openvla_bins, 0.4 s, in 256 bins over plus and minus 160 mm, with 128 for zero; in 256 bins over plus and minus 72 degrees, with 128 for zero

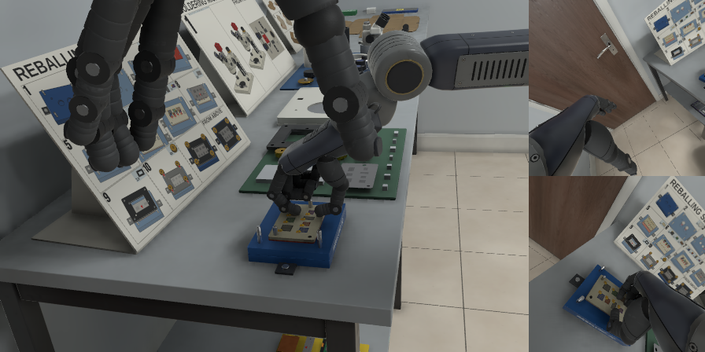R 61 56 741, 7 91 42, -96 -5 26, 8, tips 18 30 107, 18 63 108, 6 44 74, -10 40 65, -22 40 59. L -12 -21 262, 10 91 41, 95 3 -30, 96, tips 15 12 123, 21 -106 124, 4 -106 125, -13 -107 122, -28 -104 102. Base. Camera 390, -9 -91 -41

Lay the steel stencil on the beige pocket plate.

134 100 130 128 128 128 99 125 116 133 126 140 133 128 128 128 128 128 128 128 128 128 128 128 128 128 128 128 255 128 128 128 128 128 128 128 128 128 128 128 128 128 128 128 128 128 128
